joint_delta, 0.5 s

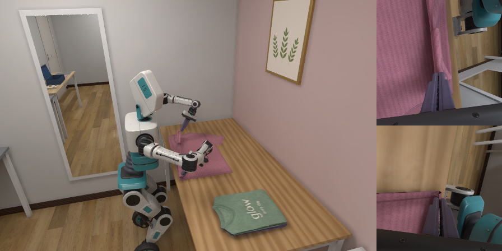R joints 86 46 -97 103 120 -103 148, 283 -215 42, -66 0 -75, -75 0 66, 4. L joints 108 48 -109 87 121 -110 -51, 383 297 125, -51 0 -86, -86 0 51, 1. Torso joints 282. Base. Camera 36 -1545 1050, 19 88 -43, 97 -23 -3

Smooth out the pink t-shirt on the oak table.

R497451451403541479443501 L416410481335484500413501 T504 B500500500
